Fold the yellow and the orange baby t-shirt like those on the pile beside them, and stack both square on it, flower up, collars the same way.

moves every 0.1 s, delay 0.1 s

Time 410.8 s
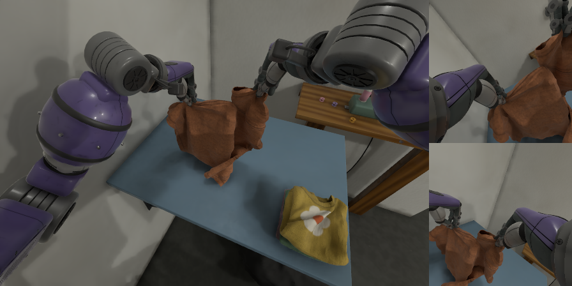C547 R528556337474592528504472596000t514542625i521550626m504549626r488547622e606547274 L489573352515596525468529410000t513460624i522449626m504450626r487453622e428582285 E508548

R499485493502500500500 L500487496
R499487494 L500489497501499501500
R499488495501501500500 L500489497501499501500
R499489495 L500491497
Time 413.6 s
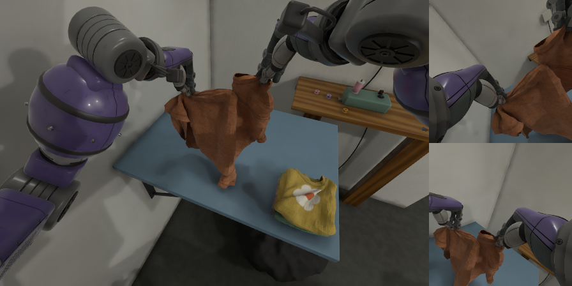C547 R528547334474591531505469595000t514542625i521550626m504549626r488547622e605544275 L489565350514595528469531410000t513460624i522449626m504450626r487453622e429580287 E508548

hold
R502505501 L501503502
R503511501 L502506504
R505516502 L504509505500501500500
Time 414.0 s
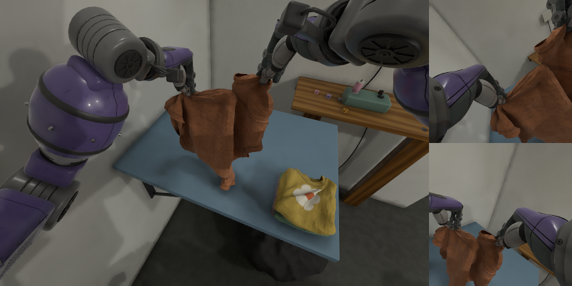C547 R528548334474591531505469595000t514542625i521550626m504549626r488547622e606545275 L490566350514595528469531410000t513460624i522449626m504450626r487453622e429580287 E508548

R506518503 L505510506
R507520504 L505511507500501500500
R507523505 L505512508500501500500
R507525506 L505514509500501500500
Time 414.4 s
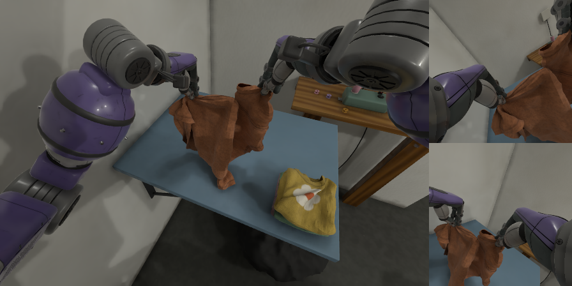C547 R531556335474591531505469595000t514542625i521550626m504549626r488547622e608550271 L491570353514595528468531411000t513460624i522449626m504450626r487453622e430582286 E508548

R507525507 L505514510501501500500
R508526508 L505515511500502500500
R508526509 L506515510
R508526511500500499500e503507493 L506515510500502499500
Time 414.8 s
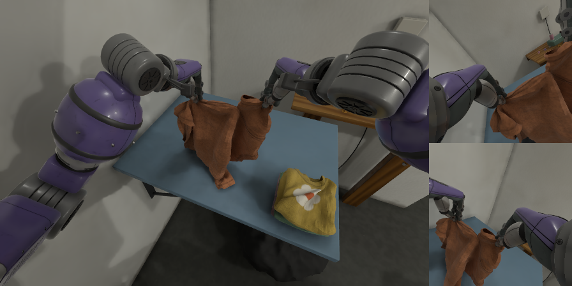C547 R534567338474591531505469595000t514542625i521550626m504549626r488547622e610556267 L494576357514595527466531411000t513460624i522449626m504450626r487453622e431583286 E508548

R507524512 L505513510
R507521512500501499500 L503513511500501499500
R506521512500501498500 L503512511500501498500
R506519512 L503511509500502499500
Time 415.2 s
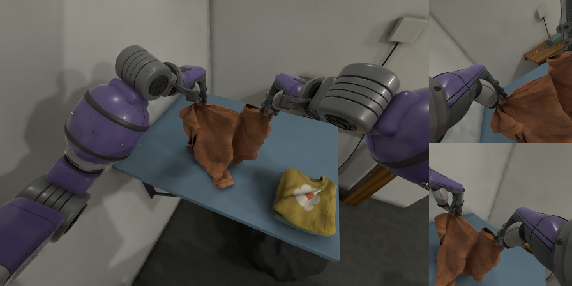C547 R537577343475592531505469595000t514542625i521550626m504549626r488547622e610558265 L496582361516595527464531412000t513460624i522449626m504450626r487453622e433585285 E508548

R504516511 L503510508500502499500
R504513509500501499500 L503508507
R503511508 L502507505
R502506505 L501504503
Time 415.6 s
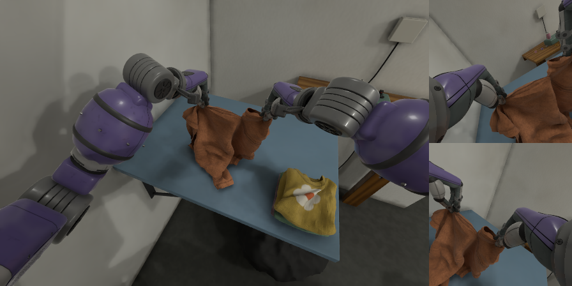C547 R539583348477592531505469595000t514542625i521550626m504549626r488547622e609561265 L497586365518595526463531412000t513460624i522449626m504450626r487453622e433585285 E508548

hold
hold
hold
hold
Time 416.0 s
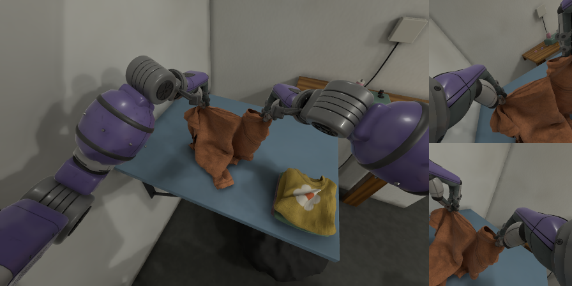C547 R539584349477592531505469595000t514542625i521550626m504549626r488547622e609561265 L497586365518595526463531413000t513460624i522449626m504450626r487453622e434585285 E508548

hold
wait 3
R501503503 L501503502499500500500
R503506506 L502506504
R504509508499500499500 L503508506499500500500
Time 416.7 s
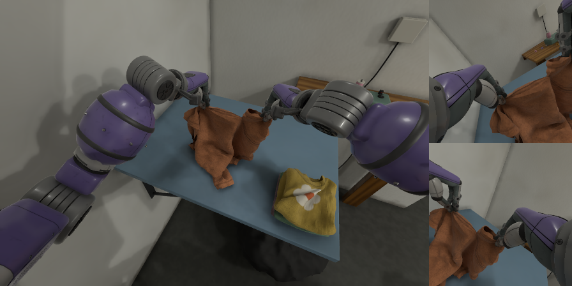C547 R539585350477592531505469595000t514542625i521550626m504549626r488547622e609561265 L498588366518595525463531412000t513460624i522449626m504450626r487453622e434585285 E508548

R504510509 L502509507
R504511510499500500500 L503510507499500501500
R505513510499499500500 L504512507
R506514512499499499500 L504513508499500500500
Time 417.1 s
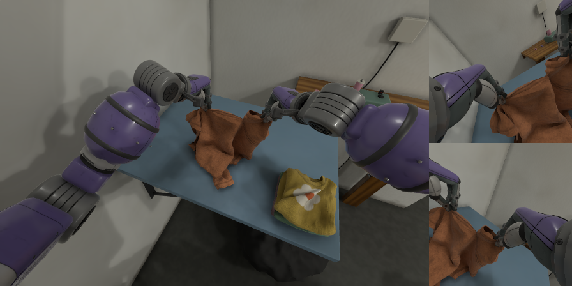C547 R541590354478593529504471596000t514542625i521550626m504549626r488547622e608562266 L499592369517595524463529412000t513460624i522449626m504450626r487453622e436586286 E508548

R506515513498500499500 L504514509499500500500
R505516514e495500505 L504515510499500501500
R506516514499500500500 L504516510499500501500
R507517514499500499500 L505517509498500501500
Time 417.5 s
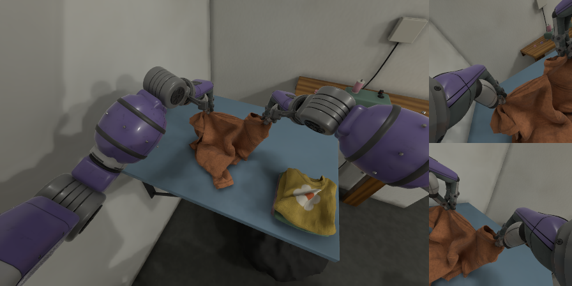C547 R544596359479594527504473596000t514542625i521550626m504549626r488547622e606563268 L501598373517596522463527411000t513460624i522449626m504450626r487453622e439586286 E508548

R506519514498500499500 L505518509
R506519515498500499500 L505518509498500500500
R506519515498500499500 L505518508498500501500
R506520516497499499500 L505519508498500501500
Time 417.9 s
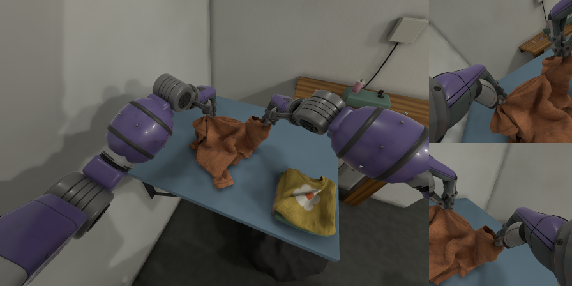C547 R546605365480595524503476597000t514542625i521550626m504549626r488547622e602565270 L503606376516597519462524411000t513460624i522449626m504450626r487453622e443586288 E508548

R506519515496499499500 L505519509498500501500
R506519515496499498500 L505519508497500501500
R505519514496499498500 L504518508497500502500
R505519514496499498500 L504518507497500501500
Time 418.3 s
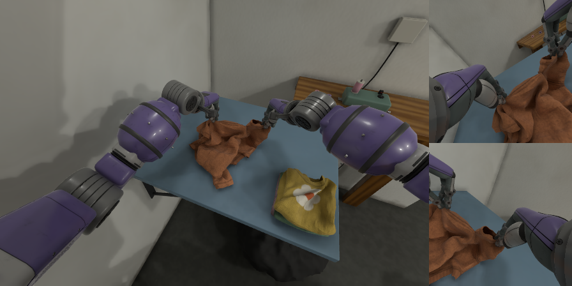C547 R549613371482597518501482598000t514542625i522550626m504549626r488547622e597565275 L505614380514598515462519410000t513460624i522449626m504450626r487453622e447585289 E508548

R504518514497500498500 L504517507497500501500
R504518513497500498500 L504517506497500501500
R504517512496499499500 L504517506498500501500
R504516511497499499500 L503515506498500501500
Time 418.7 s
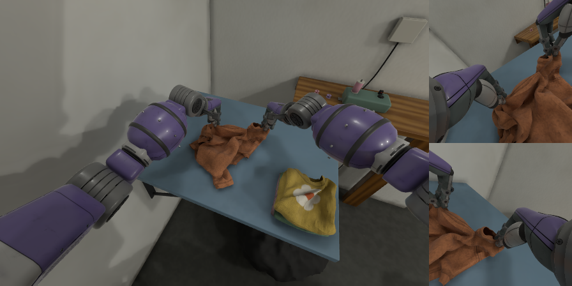C547 R550620377484598512500487599000t514542625i522550626m504549626r488547622e590565279 L506621382513599511462515409000t513460624i522449626m504450626r487453622e452583291 E508548

R503515510497500499500 L503514505498500501500
R502514509497500498500 L502513504498500501500
R502512509 L503512503499500501500
R502511507498499499500 L502510503499500501500
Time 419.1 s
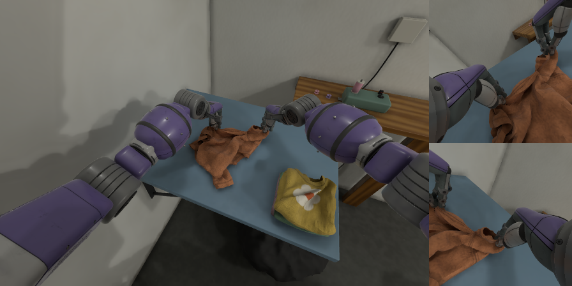C547 R551626381485599509499491600000t514542625i522550626m504549626r488547622e583565283 L507627384511599508461512409000t513460624i522449626m504450626r487453622e456581293 E508548

R502509506 L502509502499500501500
hold
R500502501
R501500500500500499500
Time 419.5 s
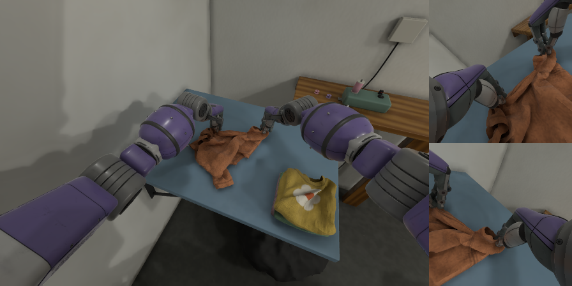C547 R552629382485599507498492600000t514542625i522550626m504549626r488547622e580565285 L508629384510599507461511409000t513460624i522449626m504450626r487453622e457581293 E508548

hold
R500500500
hold
L500500501
hold
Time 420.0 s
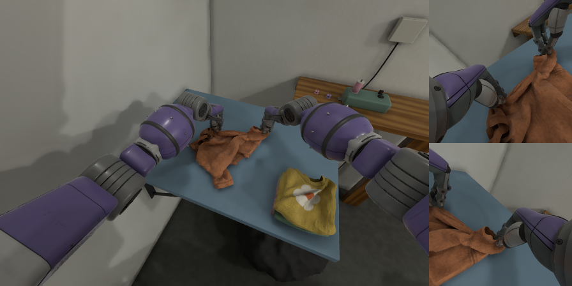C547 R552629382486599507498493600000t514542625i522550626m504549626r488547622e580565285 L508629384510599507461511409000t513460624i522449626m504450626r487453622e457581294 E508548

L500500500
R500500501t507542476i497476487m501487492r499502500 L500500500499500500500t507460477i496525487m502513492r500498500
R500500502t504518491i499496498m500503498r499509501 L500500501t504482491i498506496m500497497r499487502
R500499503t501485500i500520502m500521500r499527502 L501500503t502514500i499482500m500476501r498473501
R500499504t501472500i499529500m500526500r500528501 L501500503t502529501i500474500m500471500r499473500
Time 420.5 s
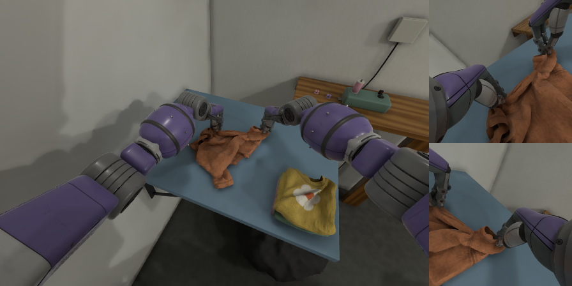C547 R552629383486599507498493600000t514543624i522553626m504552626r487552622e579565285 L508629385510599507461510408000t513458623i521447626m502447626r486445623e458580294 E508548

R499499504t501466500i499526499m500522499r501519499 L501499502t503534501i499476499m502476499r501483499
R499499503t500479499i499515498m500515499r501509498 L501500502499500500500t500520500i500483499r502489499
R500499503t500493499i500505499m500507499r500506499 L501500502t500506499i500493499m501496499
R500499504m500503500 L502499502t499499500
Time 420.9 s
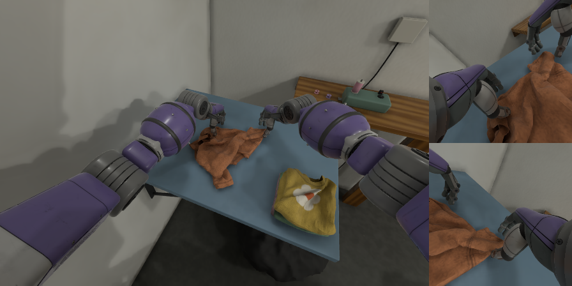C547 R552628384486599507498493600052t515512624i521580626m504579625r487577622e577564286 L508629386510599506461509408053t515488624i521420625m504420625r487421622e459578295 E508548

R500499504r500503500 L501499502500500501500
R499499503i500499500 L501499503
R500500503 L501500503499500501500i500501500
R500500503
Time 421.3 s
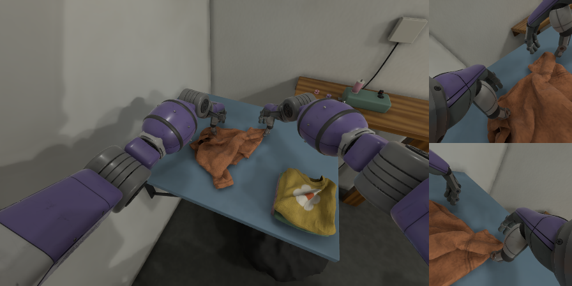C547 R552628385486599507498493600052t515513624i521581625m504580625r487581622e574564287 L509629387510599505461509408052t515487624i521419625m504419625r487419622e461577296 E508548

R500499504 L501499502
R500499503 L501500502
R500499503 L501499503499500500500
R500500503 L501500502
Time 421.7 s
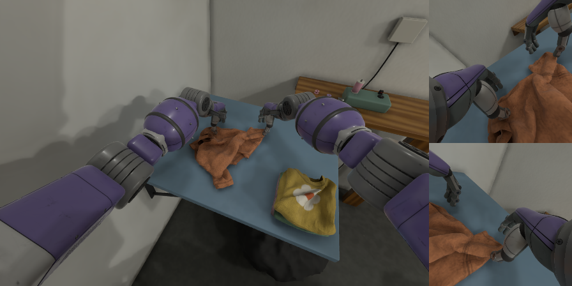C547 R552628387486599507498493600052t515513624i521580625m504580625r487581622e572563288 L509629388509599505461508408052t515487624i521420625m504419625r487419622e462575297 E508548

R499497503 L501498502
R500493501499500499500 L501495502
R501489500 L500490503
R501487499499500498500 L499487503
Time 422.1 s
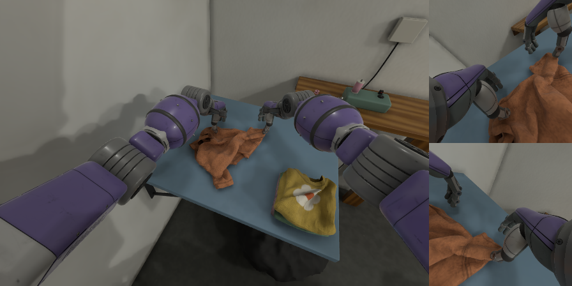C547 R552626388487599506498493600052t515513624i521580625m504580625r487581622e572562289 L509627389509600504461507408052t515487624i521420625m504419625r487419622e463574298 E508548

R501487498499500498500 L497486503
R501488496498501497500e512491500 L496486503
R501490493498501497500 L494485503500500501500
R499491490498501498500 L492485502
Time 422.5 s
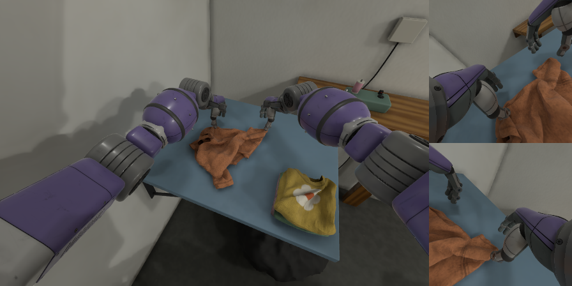C547 R552621386491599505499495600052t515513624i521580625m504580625r487581622e577559289 L508622390509600504461507408052t515487624i521420625m504419625r487419622e461572299 E508548

R498492487498501498500 L489486502501500501500
R498492484498501498500 L487488501501500501500
R497494481498501498500 L485489501
R496496480498501498500 L485490500500500501500
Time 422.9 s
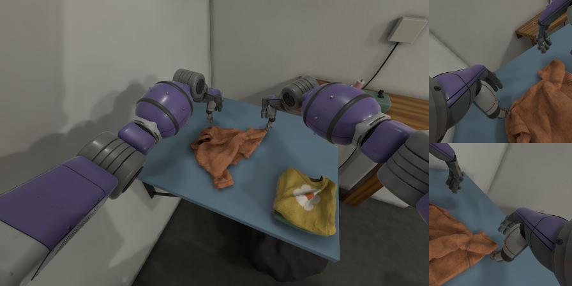C547 R552617380494600502500498600052t515513624i521580625m504580625r487581622e585558286 L503616390507600505461507408052t515487624i521420625m504419625r487419622e457572299 E508548

R496498482498501498500 L486492500
R497499484 L487495500500500501500
R498500488499501499500 L491497500
L495498500
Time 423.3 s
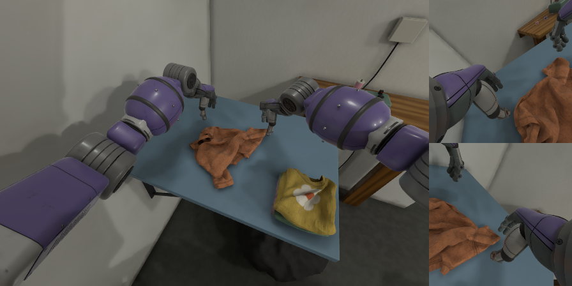C547 R550616373496600501501499600052t515513624i521580625m504580625r487581622e590559283 L498613390506600505461507408052t515487624i521420625m504419625r487419622e453573299 E508548

hold
R500500500
hold
hold
hold
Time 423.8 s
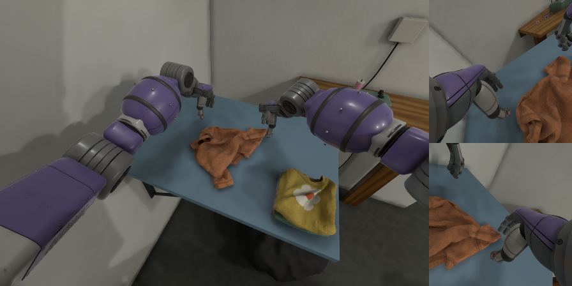C547 R550616372496600500502500600052t515513624i521580625m504580625r487581622e590559283 L497613390506600505461507408052t515487624i521420625m504419625r487419622e453572299 E508548

hold
R500500501
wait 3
R499500499 L500501499
R499500497 L500501497 B503501500
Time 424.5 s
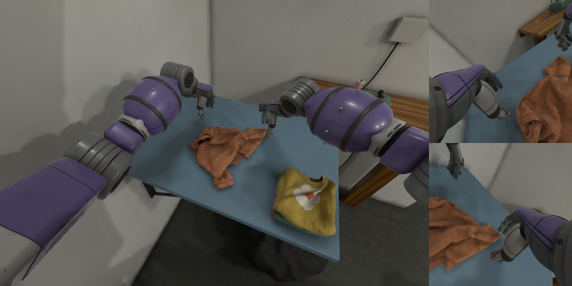C547 R550616372496600500502500600052t515513624i521580625m504580625r487581622e590559283 L497613390506600505461507408052t515487624i521420625m504419625r487419622e453573299 E508548

R500500495 L499500494500499500500 B506501499
R499501493 L499500492 B509502498
R499501491500499500500 L498501490 B511502498
R499500488 L498500487 B513503498
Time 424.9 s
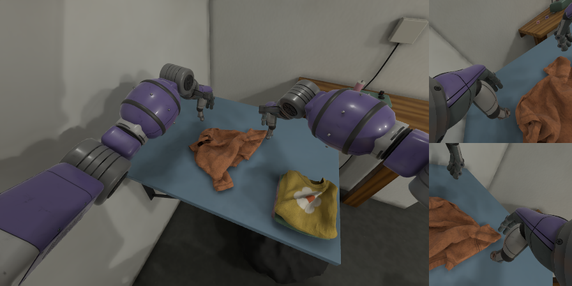C547 R550616369496600500501500600052t515513624i521580625m504580625r487581622e592559281 L497613387506600505462507408052t515487624i521420625m504419625r487419622e450576297 E508548

R499500486 L498500486 B514503498
R498501486e510498494 L499501485e488508492 B515503498
R499501487 L498501486500499500500 B514503498
R499499488500499500500 L498500486 B514503498
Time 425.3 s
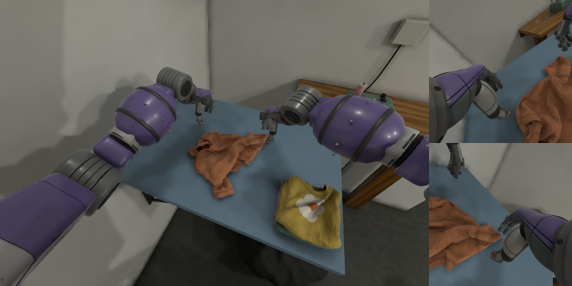C547 R549616364496600501501499600052t515513624i521580625m504580625r487581622e596559278 L496613381506600505462507408052t515487624i521420625m504419625r487419622e445579293 E508548

R499500488 L498500487 B512502498
R499500490 L499500490 B510502498
R500500492 L500500493 B507502498
R499499495 L499499495 B505501499
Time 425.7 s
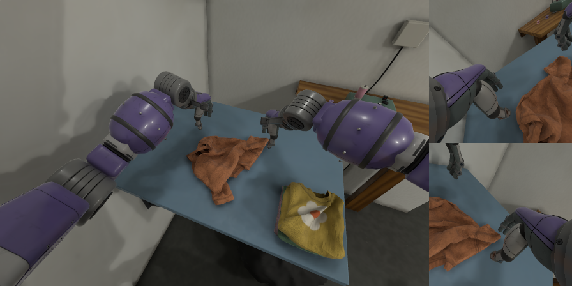C547 R549617359497600501500499600052t515513624i521580625m504580625r487581622e598559276 L495613377506600505462507408052t515487624i521420625m504419625r487419622e443582291 E508548

R499500498
hold
hold
hold
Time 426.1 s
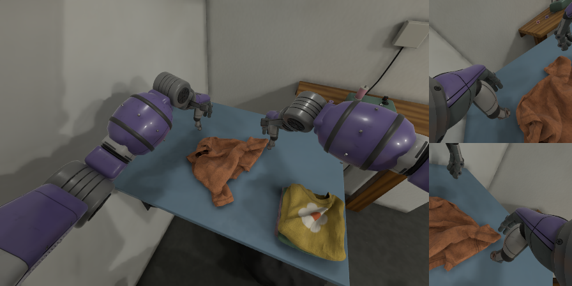C547 R549617359496600500500500600052t515513624i521580625m504580625r487581622e599559276 L495613376506600505462507408052t515487624i521420625m504419625r487419622e442582291 E508548

hold
hold
R499501499500499500500 L499500500500497500500
R498501497500497500500 L499500499499494500500
R497502496500496500500 L498501499499491500500
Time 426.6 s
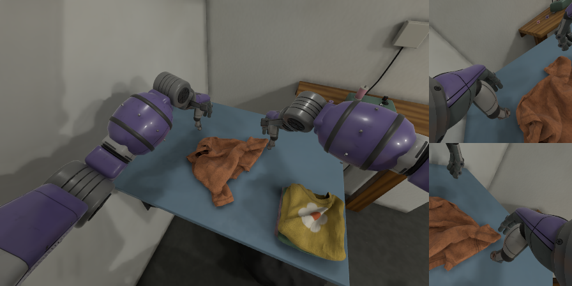C547 R549617359497600500499500600052t515513624i521580625m504580625r487581622e599560276 L495613376506600505465507407052t515487624i521420625m504419625r487419622e443582290 E508548

R497502496500496500500 L498501499498490501500
R497503495500495500500 L498501499498489501500
R496503495500495500500 L498501499498488501500
R496503494500494500500 L497502498498486501500
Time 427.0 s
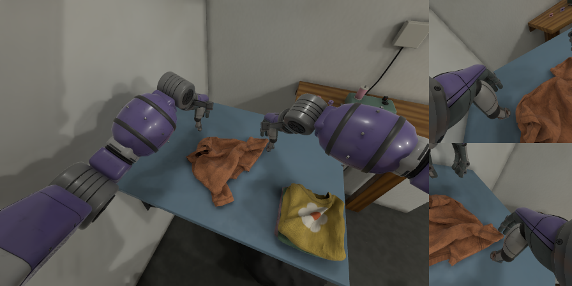C547 R547618357497600500493499600052t515513624i521580625m504580625r487581622e600560275 L494613376504600503479504402052t515487624i521420625m504419625r487419622e445583290 E508548

R495503494501493500500 L497502498498486501500
R495504495501493500500 L498503498498485501500
R495505495500493501500 L498503499498484501500
R495505495500493501500 L497504499498483501500
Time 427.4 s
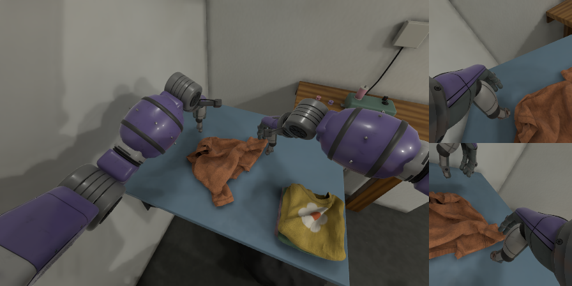C547 R545619355497600501484499599052t515513624i521580625m504580625r487581622e601560274 L493614375503600501497501400052t515487624i521420625m504419625r487419622e448584290 E508548

R495505494500492500500 L497503498498483501500
R496505495500492500500 L498504498497483501500
R496505495500492500500 L498504498497483501500
R496506496501493500500 L498504499498483501500
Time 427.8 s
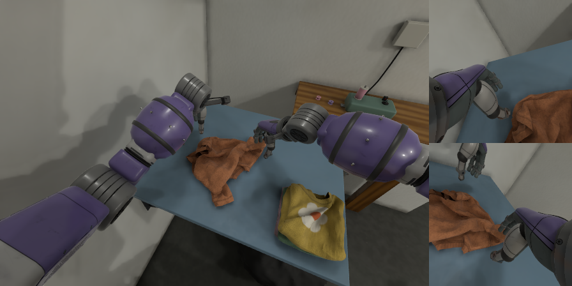C547 R543621352496600500472498596052t515513624i521580625m504580625r487581622e602561273 L492616374502600498525498403052t515487624i521420625m504419625r487419622e455584291 E508548

R495506496501493500500 L498504499499483501500
R495506496501493501500 L499504498499483500500
R496506497501493501500 L499505498499483500500
R497506497501493500500 L499506498499484500500
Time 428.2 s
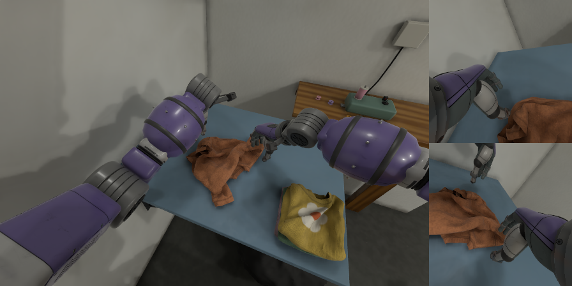C547 R541624351495600502462497593052t515513624i521580625m504580625r487581622e602562272 L491617373503600497548496412052t515487624i521420625m504419625r487419622e461583292 E508548

R497506497501493500500 L499506499500485500500
R496506497500494501500 L499506499500486500500
R497505498500495501500 L500505499500487500500
R497505498501495500500 L500505499499488500500
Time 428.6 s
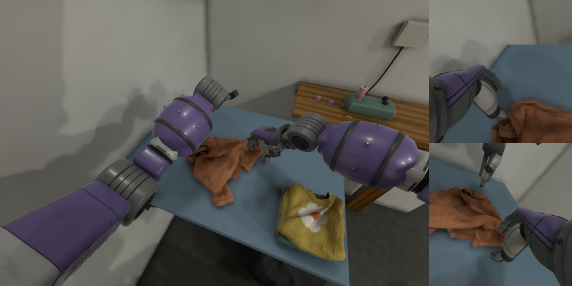C547 R540626349495600502454496589052t515513624i521580625m504580625r487581622e602562272 L491620373504600497566495425052t515487624i521420625m504419625r487419622e466582292 E508548

R498505499501495500500 L499505499499490500500
R498504499500496500500 L499504499500491500500
R499503499500497500500 L499503499500493500500
L500502499500496500500
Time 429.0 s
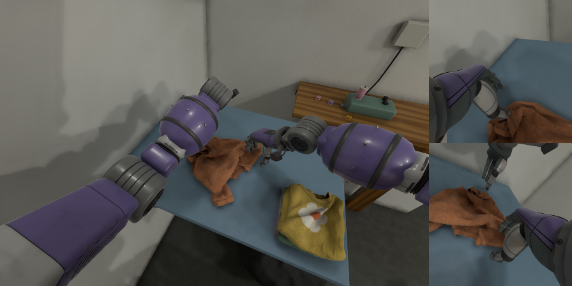C547 R539628349495600502448495585052t515513624i521580625m504580625r487581622e601562272 L490622372504600497576495435052t515487624i521420625m504419625r487419622e469580293 E508548

hold
hold
R499500500
hold
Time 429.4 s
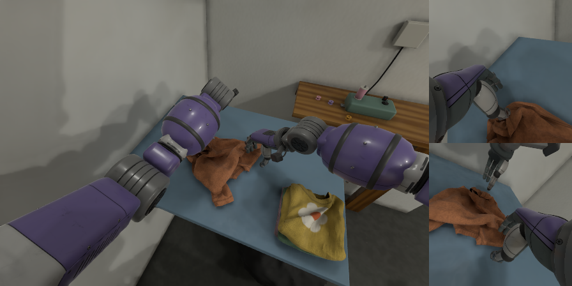C547 R539628349495600502448495585052t515513624i521580625m504580625r487581622e601562272 L490622372504600497577494437052t515487624i521420625m504419625r487419622e469580293 E508548

R500501500 L500501500
R500503500 L500504500
R500505500 L500507501
R500506500500499500500 L500510501
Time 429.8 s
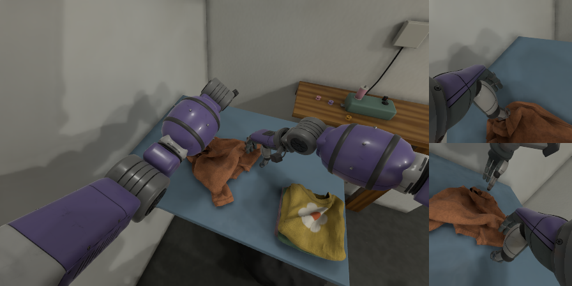C547 R539629349495600502447495585052t515513624i521580625m504580625r487581622e601563272 L490624372504600496577494437052t515487624i521420625m504419625r487419622e469580293 E508548

R500506500e499499501 L499511501
R500507500e499500501 L499512500
R500507501e498501501 L499511501
R500508500 L499511500
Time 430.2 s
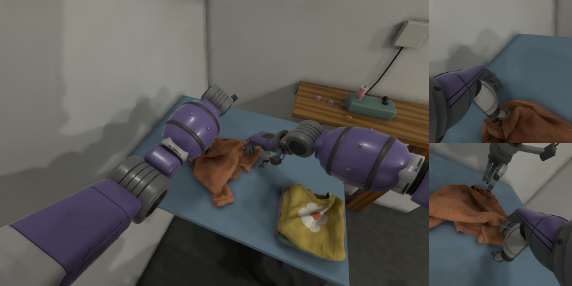C547 R539632349495600502447495585052t515513624i521580625m504580625r487581622e600563273 L490628372504600496577494437052t515487624i521420625m504419625r487419622e470581292 E508548

R500506500 L500509501
R500505499 L500509500
R500503500 L500506500
hold
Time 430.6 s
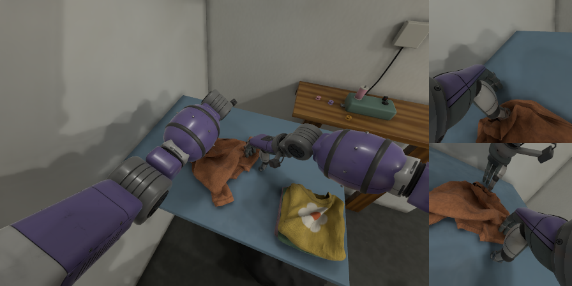C547 R539634349495600502447495585052t515513624i521580625m504580625r487581622e600564272 L490632373504600496577495437052t515487624i521420625m504419625r487419622e470581292 E508548

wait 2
R500501501t500502500i500498500m500499500r500498500 Lt500498500i500502500m500501500r500502500
R499501502t500506500i500495500m500495500r500495500 L501500499t500495500i500505500m500505500r500505500
Ri500495500r500495500 L502500499r500505500
R498501502t500505500i500495500m500495500r500495500 L503500499t500496500i500505500m500504500r500506500
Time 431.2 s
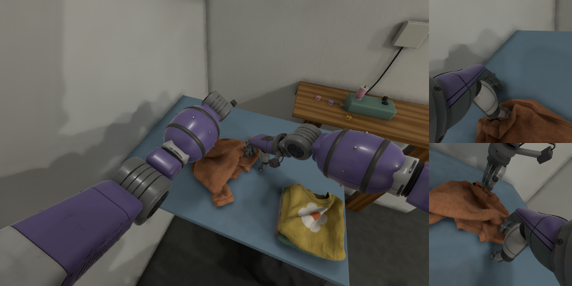C547 R539634349495600502447495585048t515514624i521577626m504578625r487578622e599564273 L490632372504600497577495437046t515484624i521423625m504422625r487422622e470581292 E508548

R499501502t500504500i500495500m500495500r500494500 L502500499t500496500i500504500m500504500r500506500
R499501503t500504500i500495500m500495500r500494500 L502500498i500504500m500504500r500506500
R499501503t500504500i500495500m500495500r500494500 L502501498t500497500i500504500m500504500r500506500
Rt500505500i500494500m500495500r500494500 L502500499t500497500i500504500m500504500r500506500
